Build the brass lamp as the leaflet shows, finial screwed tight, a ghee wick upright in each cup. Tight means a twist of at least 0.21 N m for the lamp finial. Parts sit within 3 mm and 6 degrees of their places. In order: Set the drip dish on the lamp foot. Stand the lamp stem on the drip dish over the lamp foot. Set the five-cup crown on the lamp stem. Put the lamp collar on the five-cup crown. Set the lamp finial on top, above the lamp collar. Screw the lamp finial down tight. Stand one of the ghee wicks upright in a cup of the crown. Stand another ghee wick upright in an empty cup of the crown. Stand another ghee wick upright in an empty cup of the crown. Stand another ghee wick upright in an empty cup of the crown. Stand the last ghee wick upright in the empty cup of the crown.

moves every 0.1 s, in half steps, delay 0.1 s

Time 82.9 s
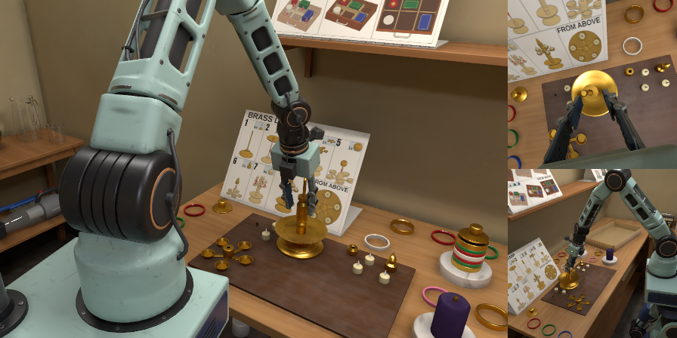C524 R531618466517594529586500450047e480482408

R433488429496476501496
R437504441496470501500
R442516458493466502500
R446522473493466502500
R446524484495466503500
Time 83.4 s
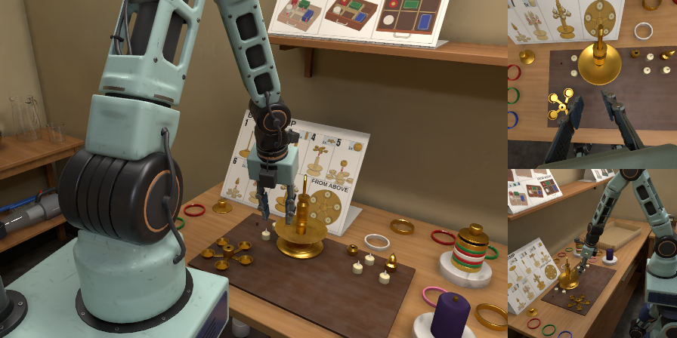C524 R515616450511595529596498471043e480474394

R447524493497464503497
R450524504497464503500
R451524515499466502500
R448524525499466502500
R449528532501464503500
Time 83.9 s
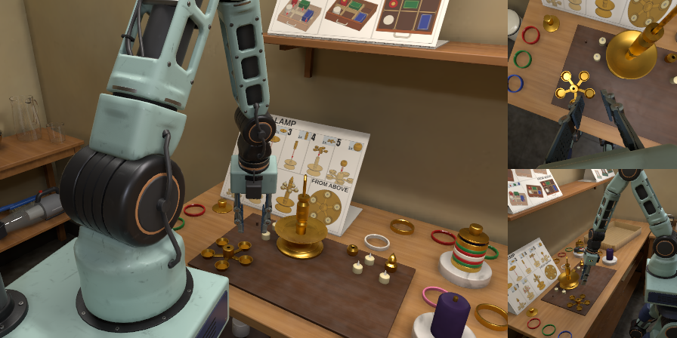C524 R501623450500596528600499503040e486476395

R451536534501466503500
R461548527502472501500
R470554522502478501500
R485546514
R496530505502498501500
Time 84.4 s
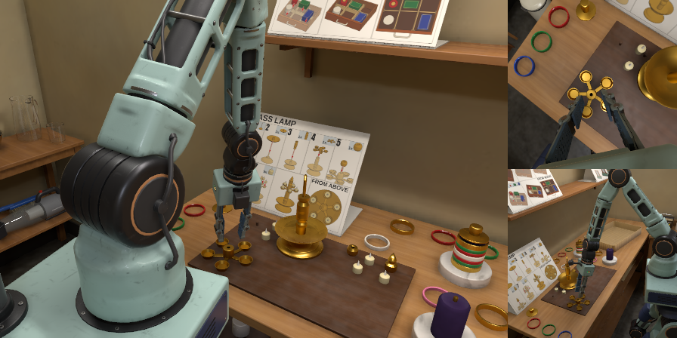C524 R489634457491596527595500531040e494485405

R498516499
hold
R500500500
hold
hold
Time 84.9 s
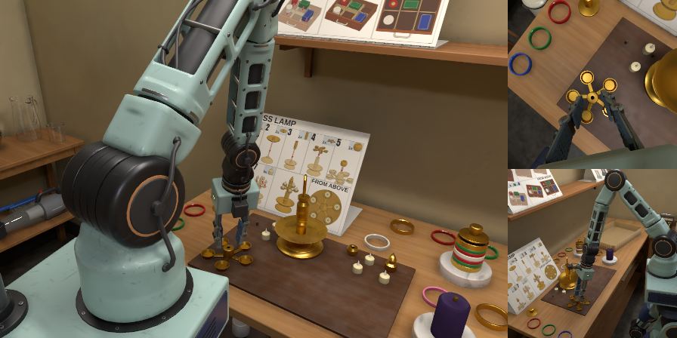C524 R488638458491596528595500532040e499489407

R500512500
R498522499
R498526499
R500520500
R500510500
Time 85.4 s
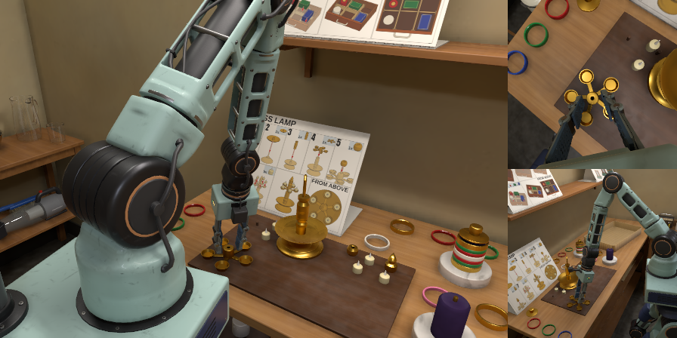C524 R488643458491596527595500532040e503493409

hold
hold
R501502498499498502475
hold
R500500500500500500500
hold
